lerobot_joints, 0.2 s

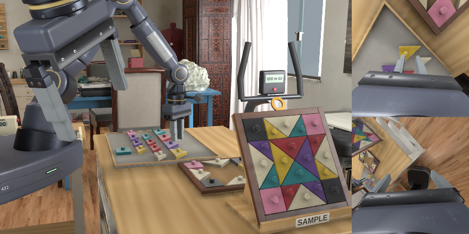R joints 6 43 9 42 -3 96 -3, 603 -236 1125, 0 39 -92, 4 -92 -39, 110. L joints 27 24 -29 105 -1 38 -59, 306 516 881, 0 0 -100, -14 -99 0, 28. Torso joints 530. Base. Camera 919 -591 1197, -48 86 -19, 87 49 -1
{"right_j1.pos": 6.3, "right_j2.pos": 43.2, "right_j3.pos": 8.6, "right_j4.pos": 41.5, "right_j5.pos": -3.1, "right_j6.pos": 95.7, "right_j7.pos": -2.7, "right_grip.pos": 100, "left_j1.pos": 27.1, "left_j2.pos": 23.9, "left_j3.pos": -28.7, "left_j4.pos": 104.7, "left_j5.pos": -1.4, "left_j6.pos": 37.8, "left_j7.pos": -59.0, "left_grip.pos": 25, "t1.pos": 530.5, "forward.pos": 0.0, "left.pos": 0.0, "turn_left.pos": 0.0}

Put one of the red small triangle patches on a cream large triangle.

{"right_j1.pos": 6.3, "right_j2.pos": 43.2, "right_j3.pos": 8.6, "right_j4.pos": 41.6, "right_j5.pos": -3.1, "right_j6.pos": 95.6, "right_j7.pos": -2.7, "right_grip.pos": 100, "left_j1.pos": 32.6, "left_j2.pos": 20.6, "left_j3.pos": -30.2, "left_j4.pos": 109.0, "left_j5.pos": 0.1, "left_j6.pos": 35.4, "left_j7.pos": -67.0, "left_grip.pos": 25, "t1.pos": 530.7, "forward.pos": 0.1, "left.pos": 0.0, "turn_left.pos": 0.0}
